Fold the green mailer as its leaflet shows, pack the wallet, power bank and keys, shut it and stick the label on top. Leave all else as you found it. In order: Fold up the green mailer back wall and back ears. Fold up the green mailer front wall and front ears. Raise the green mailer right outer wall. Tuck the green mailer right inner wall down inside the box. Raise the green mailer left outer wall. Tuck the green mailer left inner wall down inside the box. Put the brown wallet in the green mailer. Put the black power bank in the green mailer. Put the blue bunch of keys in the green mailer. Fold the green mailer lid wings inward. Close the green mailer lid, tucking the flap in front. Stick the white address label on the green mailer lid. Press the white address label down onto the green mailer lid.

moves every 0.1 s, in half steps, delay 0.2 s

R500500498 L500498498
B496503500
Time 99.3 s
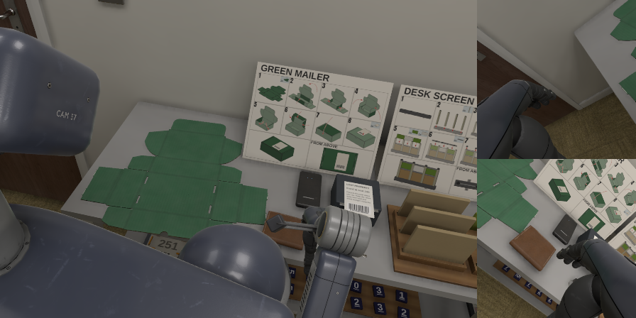C543 R549669364500600500511500599096t515488623i521606624m504606625r487607622l472604602e536677291 L373656428500600500489500401096t515512623i521394624m504394625r487393622l472396602e366662352

B486512500
B475522500
B467529499
B465530499
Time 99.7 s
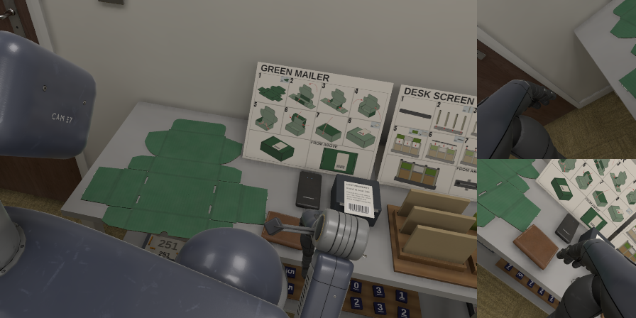C543 R546670362499600499511501599096t515488623i521606624m504606625r487607622l472604602e534677289 L371656426499600499489499401096t515512623i521394624m504394625r487393622l472396602e363661350

B471525500
B483515500
hold
hold
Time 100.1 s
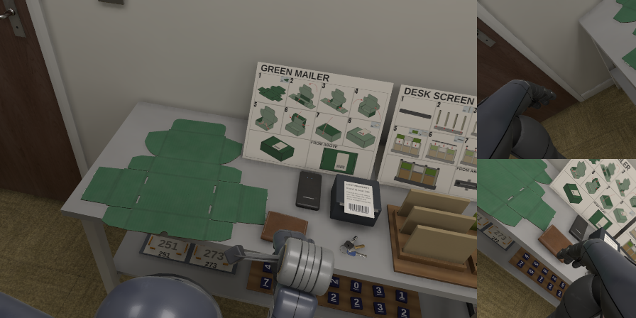C543 R530669347501600500511500599096t515488623i521606624m504606625r487607622l472604602e519677275 L355655411501600500489500401096t515512623i521394624m504394625r487393622l472396602e348661336

hold
hold
hold
hold
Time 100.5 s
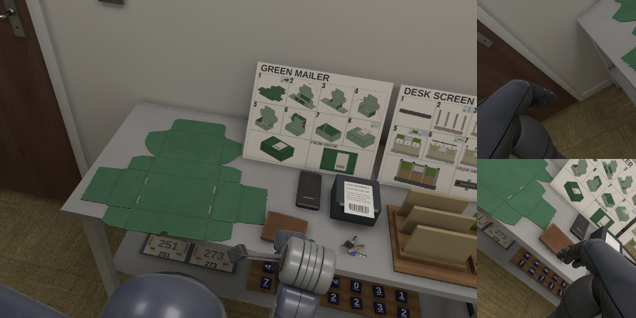C543 R533670349500600499511501599096t515488623i521606624m504606625r487607622l472604602e519677275 L357656413500600500488499401096t515512623i521394624m504394625r487393622l472396602e349661337

L500500498
hold
R502500500
hold
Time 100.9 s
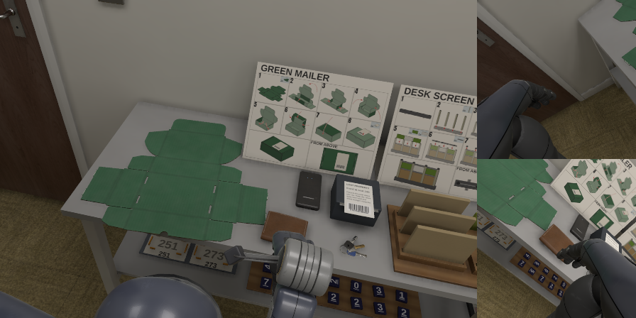C543 R532669348500600500511500599096t515488623i521606624m504606625r487607622l472604602e519677275 L356656412500600500489500401096t515512623i521394624m504394625r487393622l472396602e349662336

R498496509t500503501i500499500m500499500r500499500l500499501 L506498501500502500500
R495490534498496498500t500508502i500496501m500498500 L523494509498506502500
R494484559495494497500t500502501i500499500m500499500r500496500l500498501 L542492522497510505500t500499500i500501500m500501500r500501500
R495480581495492495500t500511502i500493502m500494500r500497500 L556490531497514507500
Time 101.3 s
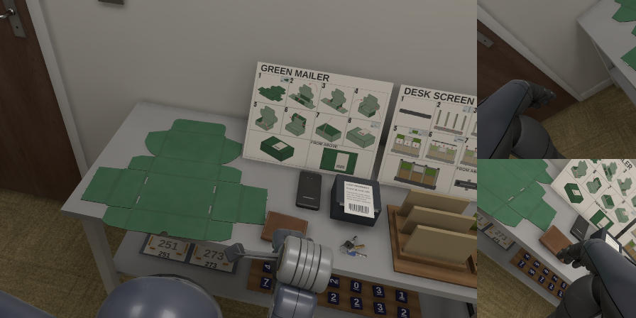C543 R531669352500600499510501599096t515491624i521604625m504605625r487606622l472603603e523675277 L359655413500600499486499401096t515512623i521394624m504394625r487393622l472396602e349661338

R494476593494490493500t500501500i500497501m500498500 L565490535498516509500t500497501i500502501r500502500l500501501
R489472599494490493500t500502501i500497501r500497500l500498501 L570488538496518509500t500500501i500500501m500501500r500501500
R489472599495490495500t500509501i500494500m500498500r500495500l500496502e552438589 L572488538495518507500t500499500m500501500r500501500
R489474599495490495500t500500499i500498500m500499500l500499501e538436588 L572488538497518507500m500501500
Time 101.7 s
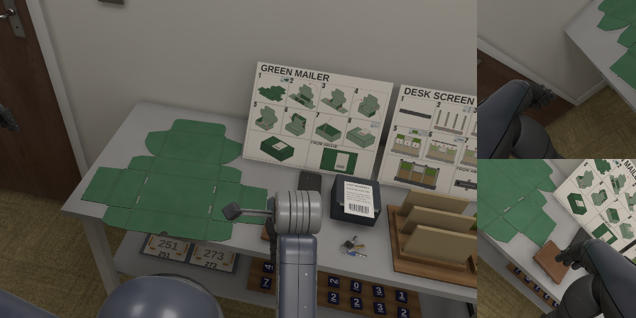C543 R530664369504600494504505600089t515497625i521599626m504602625r488603622l472602603e536667288 L370654420494600497477496403096t515510624i521396625m504395625r487395622l472396603e351657344

R490474596497490495500t500507501i500498501m500497500r500496500l500497502e523438587 L572488538497518507500i500501500m500502500r500501500l500501500
R490472596496490493500t500495498i500501499m500498500l500502499 L570486538497518507500m500501500
R491472598494490493500t500501499i500499499m500495500r500495500l500497501 L569486536498518509500t500499501m500502500r500501500l500501500
R491474598495490495500t500499499m500495500l500497501 L572488538496518509500m500501500
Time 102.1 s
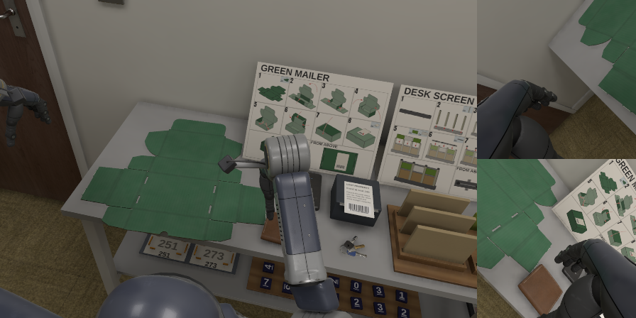C543 R528659390509599490497510599083t515501626i521597627m504600625r488597622l472599605e545653308 L386651429488599495464491407096t515510623i521399626m504396625r488396622l472398603e357649354

R491474598497490495500t500503500i500498499m500495500r500495500l501494503 L572488538495518507500i500497499r500501500l500500501
R492474596496490493500t500504500i500496500m500495500r500496500l501494503 L569488536497518507500m500501500r500501500
R492474596494488493500t500504500i500495500m500495500r500495500l501493503 L567488537497518507500t500497501i500495499r500501500l500501501
R492474594494488493500t500504500i500494500m500495500r500496500l500497501e455424575 L565488533497518507500t500493501i500498499m500502500r500501500
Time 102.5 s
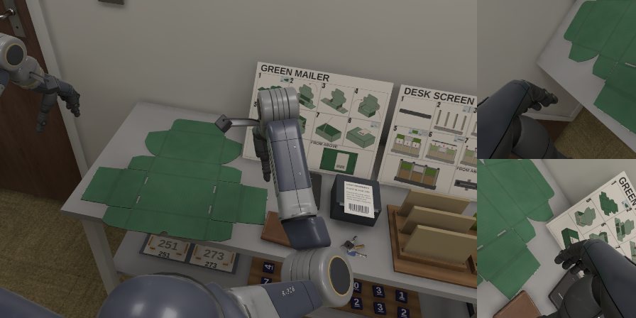C543 R526652415515598486489516598077t515502625i521593625m504594625r488591622l472594607e540635332 L403649439480598493451484414095t515509624i521401626m504397625r488397622l472398603e369637365

R492478584497492495500t500504500i500495500m500495500r500496500l500496501e451428566 L557490528499514506500t500498500i500496499m500501500r500501500
R496482566497494495500t500504500i500495500m500495500 L544492521499510504500t500501500i500501500
R499488543499494496500t500509500i500495500m500497500 L527492512498508502500i500501500
R499494516t500501500i500498500m500498500l499503499 L511496504t500502500i500501500
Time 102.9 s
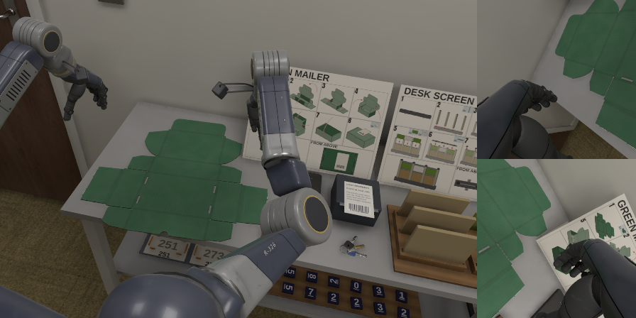C543 R524647434520596482483521596066t515507625i521587625m504588625r488587622l473586610e530620346 L415647446475596493443479421092t515505625i521398625m504399625r488398622l472399604e379626369

hold
Ri500501500
hold
hold
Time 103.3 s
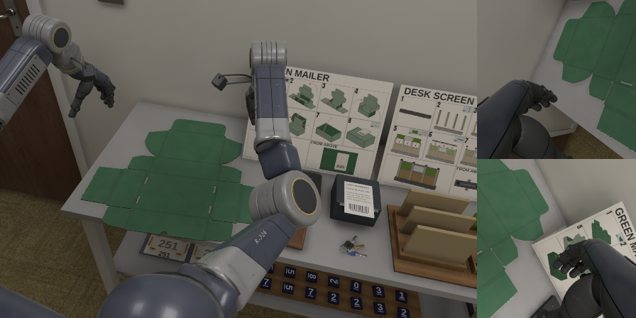C543 R524647436521596483482521596062t515509625i521585625m504586625r488586622l473585610e528618348 L417646447474596493441479422094t515507625i521399625m504399625r488398622l472399604e381625370

hold
L497498497
R499498494
hold
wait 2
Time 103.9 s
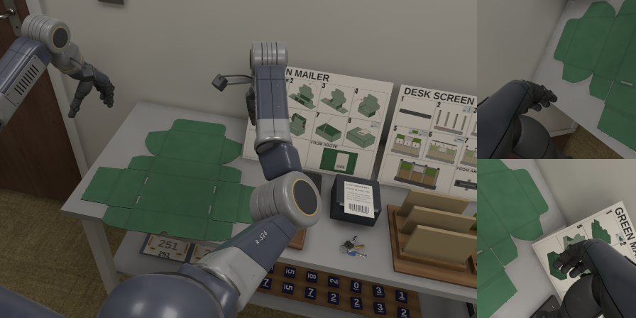C543 R524647436521596483482521596063t515508625i521585625m504586625r488586622l473585610e528618348 L416646447474596494441479422094t515507625i521399625m504399625r488398622l472399604e381625370

Le492490502
Le480480502
Le474472504
Le472468502
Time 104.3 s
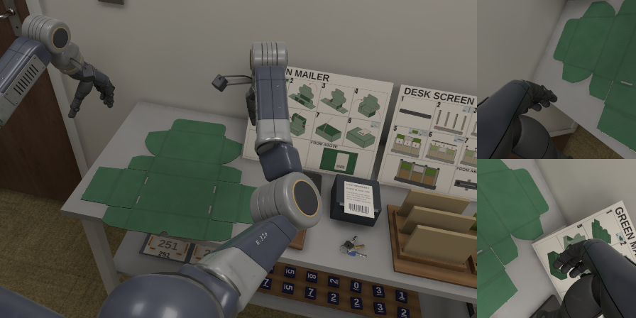C543 R524647436521596483482521596063t515508625i521585625m504586625r488586622l473585610e528619348 L417646447474596494441479422094t515507625i521399625m504399625r488398622l472399604e380624370

Le474466502
Le478466501
Le482466500
Le481462498
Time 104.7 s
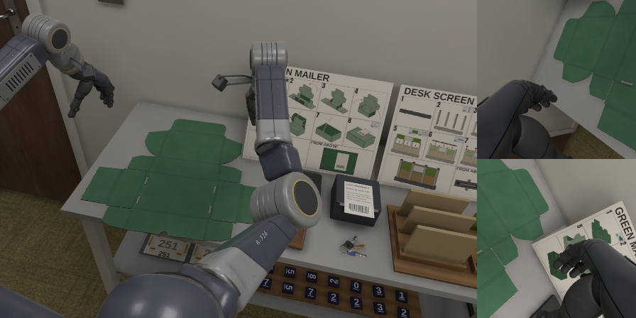C543 R524647436521596483482521596063t515508625i521585625m504586625r488586622l473585610e528618348 L417646447474596494441479422094t515507625i521399625m504399625r488398622l472399604e373618370

Le483462498
Re495500503 Le489460498
R500498498 Le489450496
Le493462495
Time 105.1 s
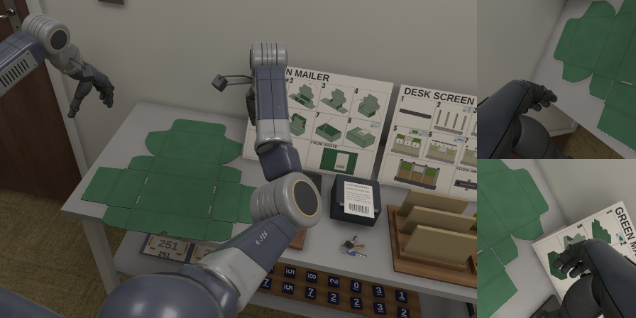C543 R524647436521596483482521596063t515508625i521585625m504586625r488586622l473585610e528619348 L417647447474596494441479422094t515507625i521399625m504399625r488398622l472399604e369611370

hold
L499498496
hold
hold
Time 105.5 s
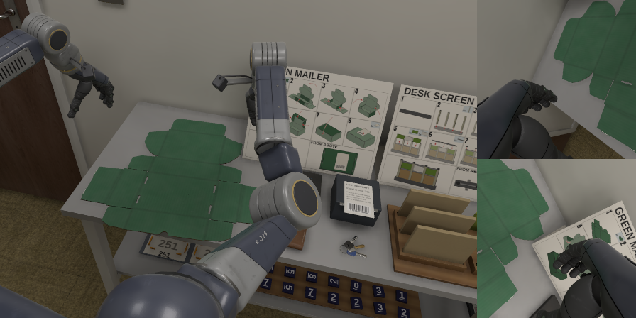C543 R524647436521596483482521596063t515508625i521585625m504586625r488586622l473585610e528619348 L416646447474596494442479422094t515507625i521399625m504399625r488398622l472399604e366603369

hold
Re502488502
Re509480496
Re513470495
Re513464495
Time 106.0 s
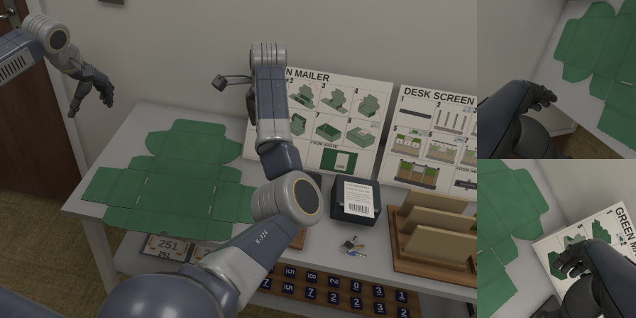C543 R524647436521596483482521596063t515508625i521585625m504586625r488586622l473585610e529617347 L416646447474596494441479422094t515507625i521399625m504399625r488398622l472399604e366603369

Re511464495
Re509464496
Re505462497 Le507498503
Re502462500
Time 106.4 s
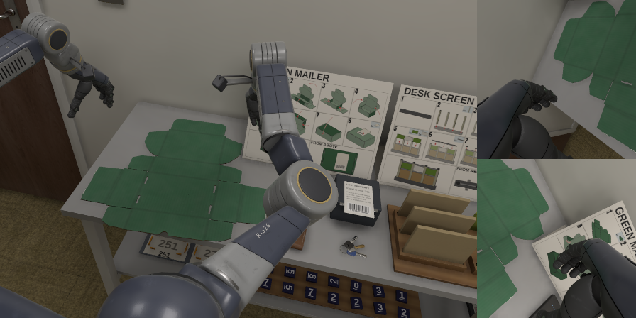C543 R524647436521596483482521596063t515508625i521585625m504586625r488586622l473585610e533609345 L416646447474596494441479422094t515507625i521399625m504399625r488398622l472399604e366603369

Re501464496
Re498462498
hold
hold
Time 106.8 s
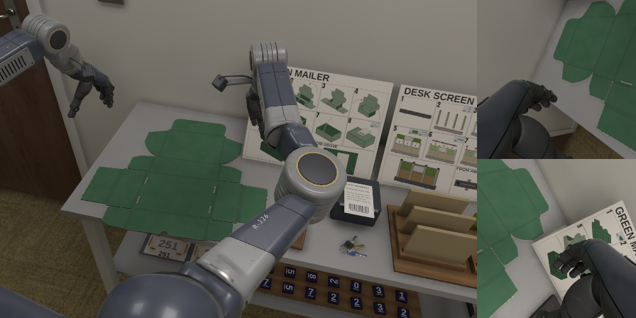C543 R524647436521596483482521596063t515508625i521585625m504586625r488586622l473585610e534600344 L416646447474596494441479422094t515507625i521399625m504399625r488398622l472399604e366603369

hold
R499502496 L500500498
R499508496e495506503 L500508498e506508501
R499518496e493516506 L499520496e504520501
R498530498e493532506 L500530498e504534501
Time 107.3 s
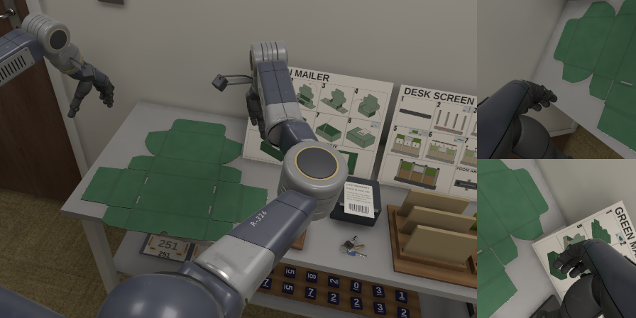C543 R524647436521596483482521596063t515508625i521585625m504586625r488586622l473585610e534600343 L416646447474596494441479422094t515507625i521399625m504399625r488398622l472399604e367603369

R498540498e495542505 L498538498e504542501
R500550498e495550505 L500550498e504548501
R499550496e495552505 L499552496e504550501
R499546496e495548505 L499546496e504550501
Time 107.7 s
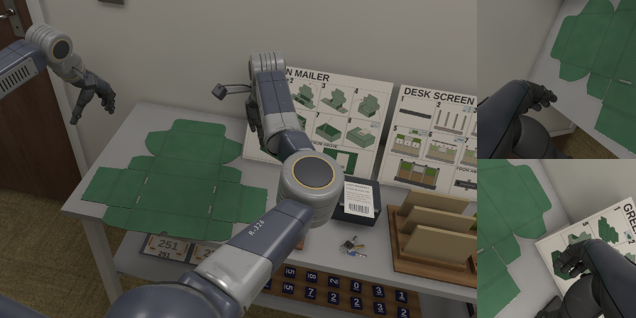C543 R524654436521596483482521596063t515508625i521585625m504586625r488586622l473585610e534605343 L416653447474596494441479422094t515507625i521399625m504399625r488398622l472399604e366610369

R499542496e495546505 L498542498e504546501
R500540498e493546506 L500540498e506544501
R498540498e493546506 L500540498e506544501
R497542497e495546505 L499544496e504546501
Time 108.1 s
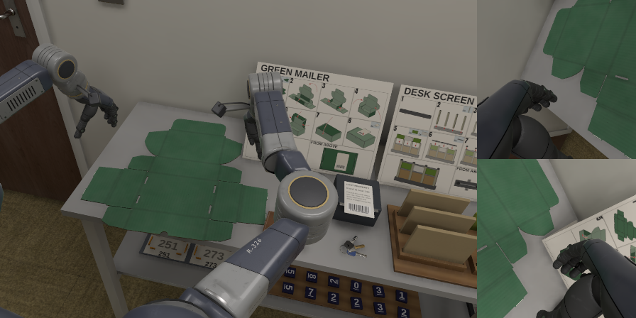C543 R524665436521596483482521596063t515508625i521585625m504586625r488586622l473585610e535616343 L416664447474596494441479422094t515507625i521399625m504399625r488398622l472399604e366620369

R499542496e495546505 L499542496e504546501
R500544498e495548505 L500542498e504546501
R500534498e495540505 L500534498e506538501
R497530497e495536505 L500532498e504536501
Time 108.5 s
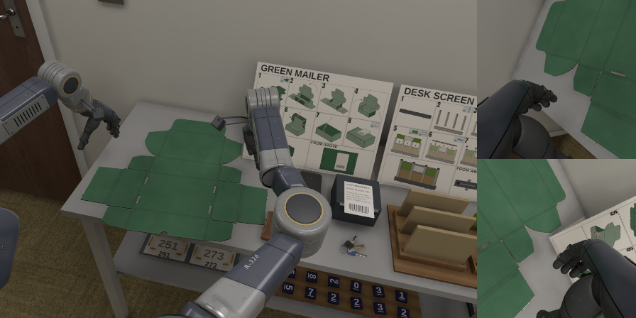C543 R524674436521596483482521596063t515508625i521585625m504586625r488586622l473585610e535625343 L416674447474596494441479422094t515507625i521399625m504399625r488398622l472399604e366630369

R499532496e495534503 L499534496e504536501
R500538498e495540505 L499538496e506540501
R500538498e493542506 L498538498e504542501
R498536498e493542506 L498536498e506542501
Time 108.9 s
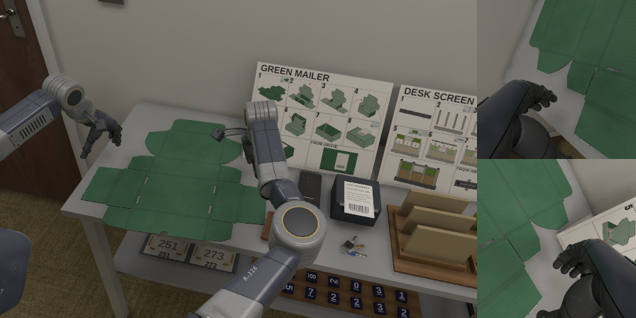C543 R524682436521596483482521596063t515508625i521585625m504586625r488586622l473585610e535633343 L417682447474596494441479422094t515507625i521399625m504399625r488398622l472399604e366638369

R500528498e493538506 L500528498e506538501
R499516496e495526505 L500516498e506524501
hold
hold
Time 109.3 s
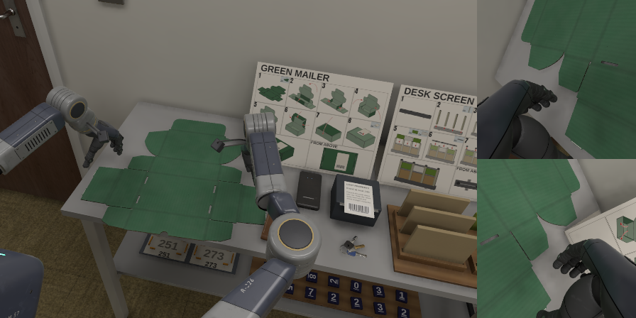C543 R524690436521596483482521596063t515508625i521585625m504586625r488586622l473585610e534642344 L416690447474596493441479422094t515507625i521399625m504399625r488398622l472399604e366646369

hold
hold
R500522498 L501522496
R500542498 L501542494502500502500
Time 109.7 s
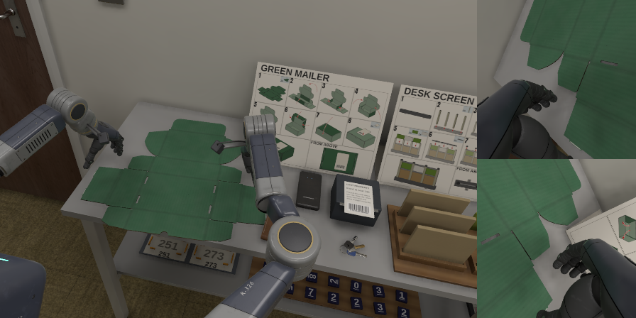C543 R524691436521596483482521596063t515508625i521585625m504586625r488586622l473585610e534643343 L416690447474596494441479422094t515507625i521399625m504399625r488398622l472399604e367647369

R499546494 L500546492
R498534490 L499536488
R499518484 L496520482
R495504477500502500500 L493506477
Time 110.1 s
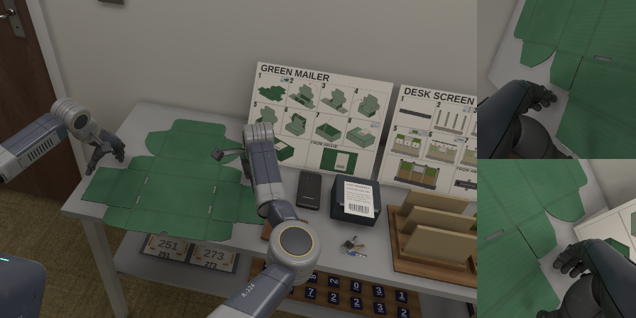C543 R524698436521596483482521596063t515508625i521585625m504586625r488586622l473585610e535647343 L417697446473596494442479422094t515507625i521399625m504399625r488398622l472399604e365651369

R489504468498504500500 L487502476498508500500
R481504461498506498500e517490484 L479502478498518500500i501502501
R473504453498508498500e520486479 L470502476498524500500i501503501
R467504444498510500500e523488474 L465502471498528500500
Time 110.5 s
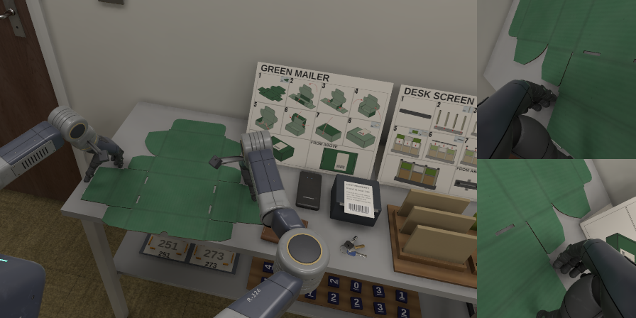C543 R522700430520597483484520597063t515508625i520586625m504586625r488586622l473585610e540646339 L415699442474596496438480424095t515507625i520397625m504399625r488398622l472399604e358653367

R466504438498510500500i502498501e523486473 L462502467498532500500i501505501
R465504434496510501500 L460502468498536502500i501504501e458512478
R464504436496512501500 L461502470498534502500e463506479
R464506440496510501500 L465504471498532500500i501504501
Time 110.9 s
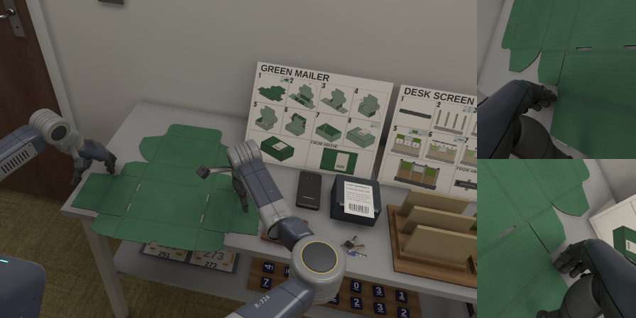C543 R516700419519597483491519598064t515508625i521587625m504586625r488586622l473585610e546643332 L408699436474596502423480439094t515507625i521398625m504399625r488398622l472399604e349656363

R470506449496508499500i501497500l499504499 L470504474498528500500
R477506458496508499500 L477502480498522502500
R488506474l499504499 L487502488498512502500
R495502489i501497500l499503499 L495502495
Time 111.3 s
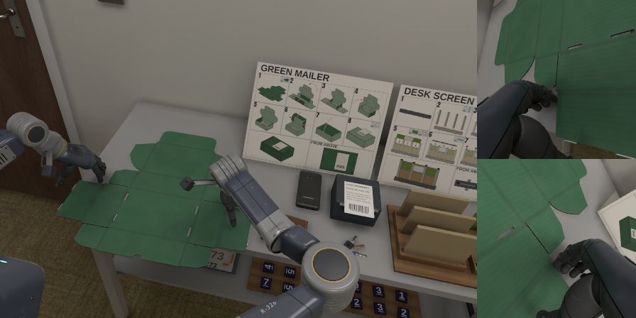C543 R510700409518597481498519598063t515508625i521587626m504586625r488586622l473585610e548641329 L402699431475596508412481456094t515507625i521399625m504399625r488398622l472399604e343658359

R500492498 L498492502i501503501
R501480504 L499478506
R502462508i500500499 L502460508i500500501
R501452506i499502500 L503452505i499498500
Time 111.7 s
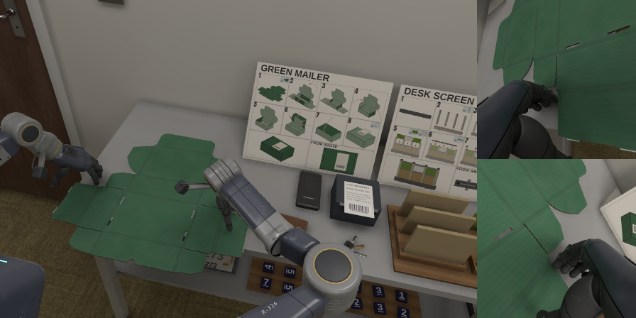C543 R508699406518596480500520598062t515508625i522584626m504586625r488586622l472589609e548640328 L400699430475596508410480460093t515507625i521401626m504399625r488398622l472399604e342658359

R500466502 L502468502i499497499
L500488500
hold
hold
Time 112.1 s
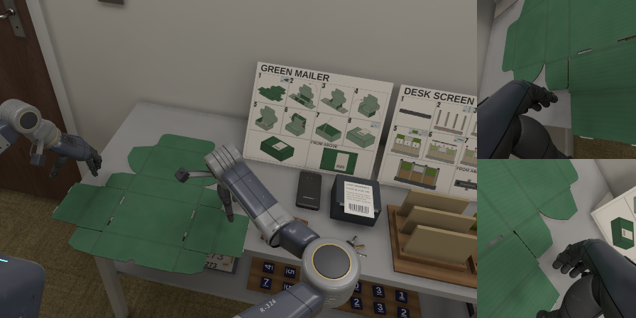C543 R508692407518596479500521598063t515508625i521585625m504586625r488586622l472588610e547637329 L400691432474596508410479461093t515507625i521399626m504399625r488398622l472399604e344654360

R504498507501506514500r500499500l500499500e505506495 L517500486500512498500t500501500
R508496519504512530500t500506500i500497500m500498500r500498500l500498500 L535502474499522496500i500495499m500499500r500499500l500499500e507504505
R513494522503514534500t500502500i500498500l500500499 L548502467499528494500e507508503
R511496522503514534500t500508500i500496500m500497500r500498500l500500499 L552502466501530494500t500501500i500495499
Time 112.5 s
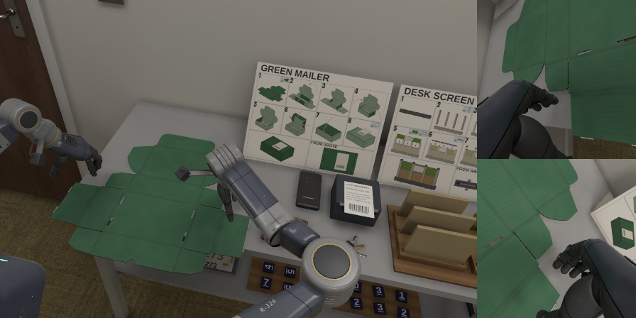C543 R508692408514597479500521598063t515508625i521585626m504586625r488586622l472588610e547638329 L402691431475596509409480464092t515507624i521403627m504399625r488398622l472399604e345654360

R509496523503514534500t499500500i500499500l499504498 L552504464498532492500m500499500
R509496521503514534500t500507500i500496500m500498500r500498500l499501498 L552502466498532492500t500501500m500499500r500499500l500498499
R509498521503514534500t500499500i500499500l499501499 L552502466498530492500t500501500m500499500
R509498521503514532500r500497500l500503499 L552502464499530494500i500497499m500499500r500499500l500498499
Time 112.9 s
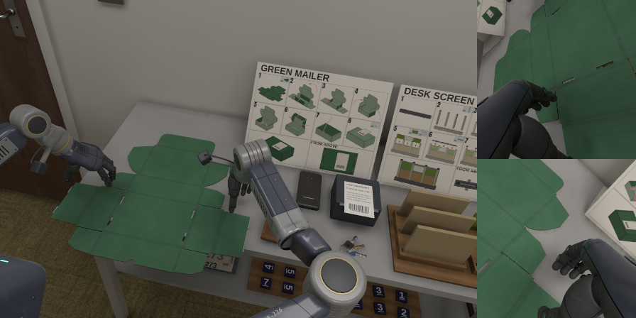C543 R510691414483597482506520598054t515513625i521582626m504583625r488584622l473583611e551647327 L414692423483598513402485488096t515509624i521399626m504398625r488397622l472400605e348658362

R511498520503514532500t500498500m500498500r500498500l500500499 L552502464499532494500t500501500m500499500r500499500e523510509
R509496521505514534500m499500500r500498500l500498499 L552504466498532492500t500501500m500498500r500499500l500499499e525506511
R509498521505514534500t500506500i500497500m500499500l500496499 L550504467498530492500t500501500m500499500r500499500
R509498521503514534500t500502500m500497500r500498500 L550504467498530492500t500501500m500499500r500499500
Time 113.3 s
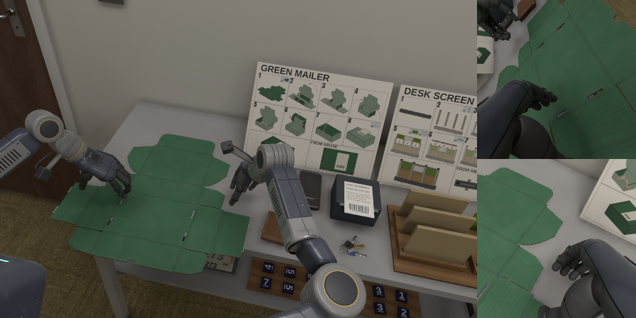C543 R511690419460591486511520597053t515513625i521581626m504582625r488581622l473586610e551653326 L425693417490598516401489509096t515510624i521398625m504397625r488396622l472398603e351660364

R509500521503514534500t500509499i500495500l500499500e497530503 L552502464500530492500
R507500521503514532500t500500499i500498500m500497500r500498500l500498500 L552502466501530494500t500501500i500497499m500499500r500499500l499496498
R506498519503514532500t500499500 L552502466499532494500
R504498520503514534500t500498500i500499500r500498500l500498500 L552504466498532492500t500501500m500498500r500499500
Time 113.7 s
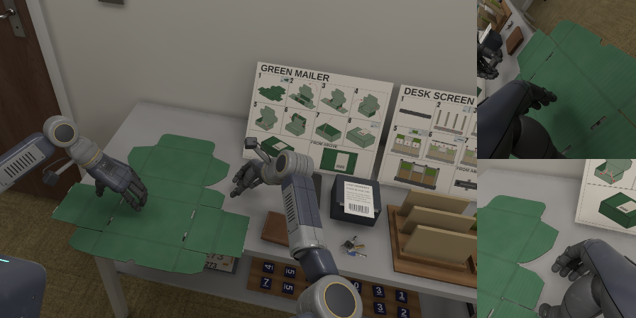C543 R512690424437577494516521597046t515517625i521578626m504579625r488579622l473581609e551660325 L437694410500599516405495531096t515511624i521398625m504396625r488395622l473400605e357662366

R507500521503514534500m500498500 L550504467498530492500m500499500l500498499e539504510
R507500521503514534500t500499500m500499500r500497500l500498500 L546506467499530494500
R504500520505514532500t500505500i500497500m500498500 L536520476499522496500
R502500520503514532500t500500501i500499500m500499500 L521536485499512496500
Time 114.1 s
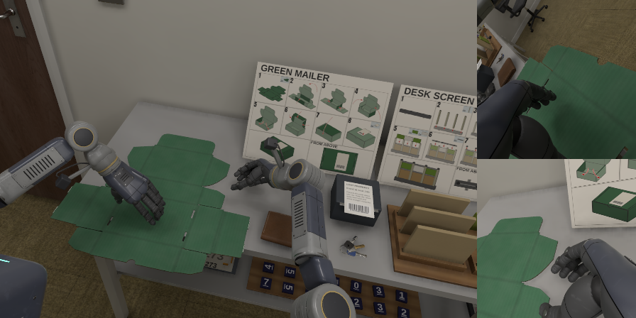C543 R513689430419559502520524595044t515517624i521576626m504577625r488578622l473579609e550668325 L449695403508599514415500553096t515511623i521395624m504394625r487394622l472396603e366664368

R494500522498516527500t500506499i500497499m500498499 L507538492500506498500
R488500521494516522500t500499500i500501500m500499500l500499500 L499530496503502497500
R487498517495512513500i500501500 L497514497516500497500
R490498512497510507500 L496508493528500496500
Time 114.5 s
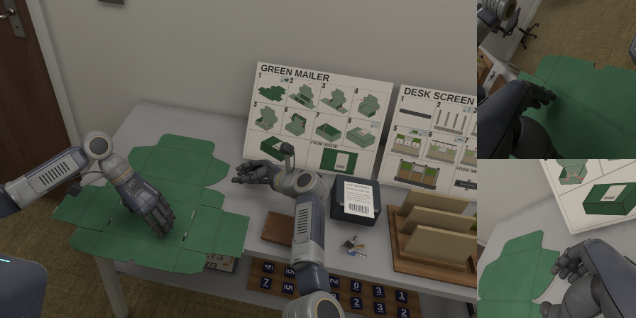C543 R513689436408537514526529592039t515521624i521573625m504575625r488575622l473578609e547676326 L455702400512598513422502563096t515512623i521395624m504394625r487394622l472396602e370669369

R492498510498506502500t500499500 L496508491534500495500i501500500e461508488
R493500506498504498500t500499500l500501500 L496508491534498495500e458506487
R495502503497502497500 L496508493534498495500i501499500
R494502499498500498500 L496510493536500496500
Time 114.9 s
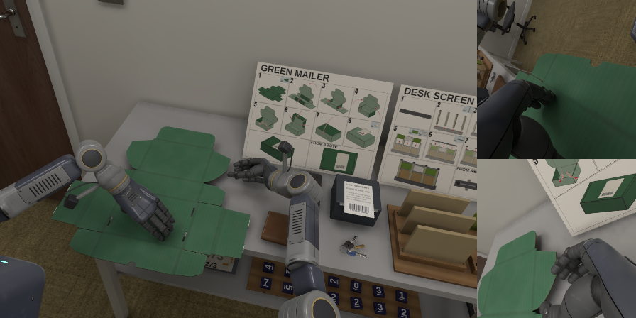C543 R511688439407533519530533590041t515519624i521575625m504575625r488575622l472577609e546676327 L455702399517593532422493562096t515512623i520395624m504394625r487394622l472396602e362670366

R489504498494498501500 L496510493536500496500
R484504499493496506500i500501500m500501500r500501500 L497510495532500495500t501499500
R472498502492496512500e491494514 L497510497520500498500i501499500
R460494503491494516500 Lt502499500m501499501
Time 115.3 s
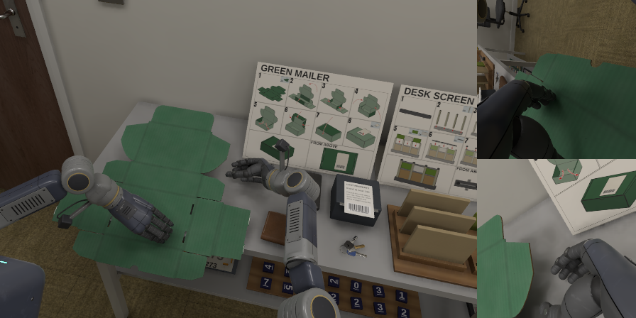C543 R509689439408534518530535589041t515519624i521575625m504575625r488575622l472578609e546675328 L454702398521583552421483559096t514512623i521395624m504394625r487394622l472396602e356673363

R456494504491494516500
R458496505493494514500m500499500 L498506502498498502500
R469504507496494509500r500499500 L499506506487498505500
R483510506501494504500 L500506508475498509500
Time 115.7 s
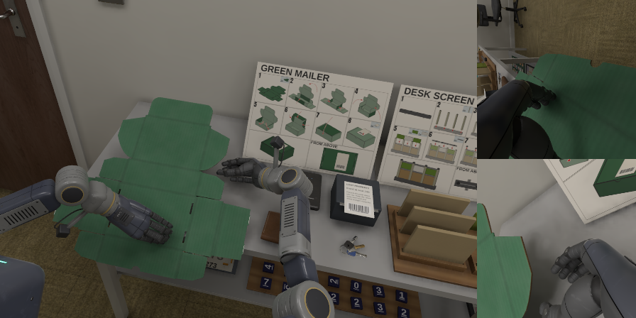C543 R500688439403524511521544587042t515518624i521576625m504576625r488576622l472578609e542675333 L454702397523578558421480558096t515513622i521395624m504394625r487394622l472396602e354674362

R490506502510490498500 L500506510472500510500t502498501
R489496496519486494500 L500506510469500509500e532484517
R490494494524482489500 L500508510467500507500t502497501e534488515
R490496490526480486500i500499500 L500508510467498507500t502496500e536488515
